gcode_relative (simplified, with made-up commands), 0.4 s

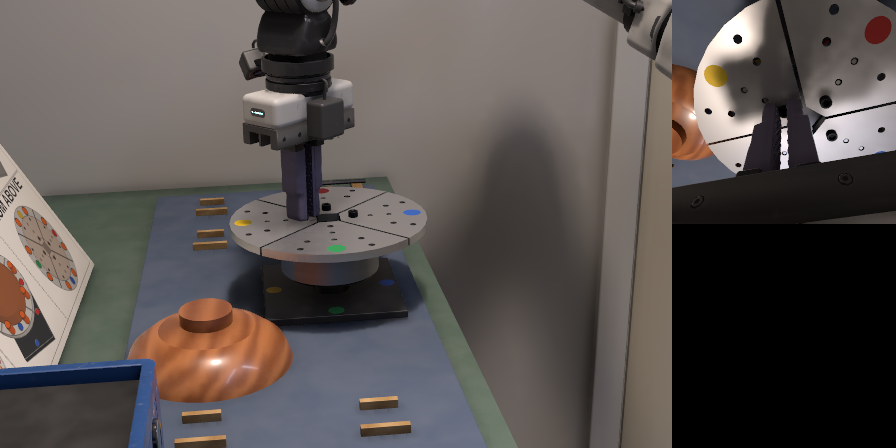R 685 -1 110, 0 1 -100, -62 -78 -1, 8. Camera 589 959 446, 6 -94 -35, -100 -6 -3

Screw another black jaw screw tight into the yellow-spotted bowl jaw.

G91 G1 X0.0 Y0.1 Z0.0 A0.0 B0.0 C-0.2 S17.6
